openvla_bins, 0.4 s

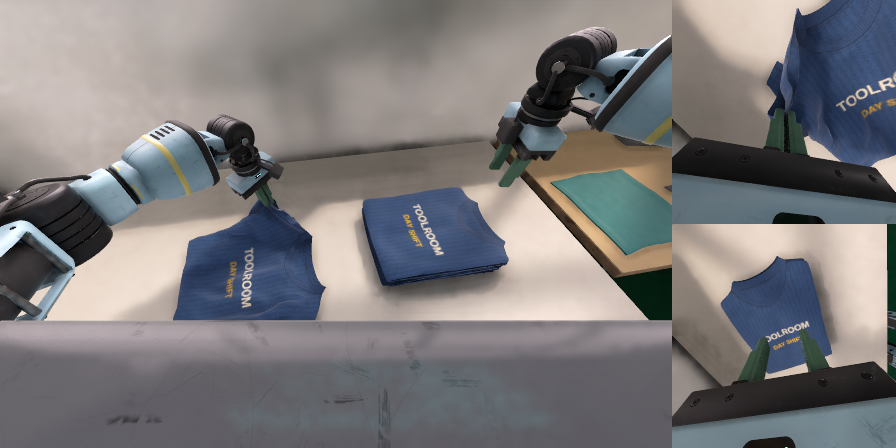R 341 -106 536, 0 62 79, 0 79 -62, 43. L -183 -62 698, 15 57 81, -63 69 -37, 4. Base. Head 0 52. Camera 1432, 0 -62 -79

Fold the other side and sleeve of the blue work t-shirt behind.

128 128 128 128 128 128 99 119 120 109 132 156 174 6 128 128 128 128 128
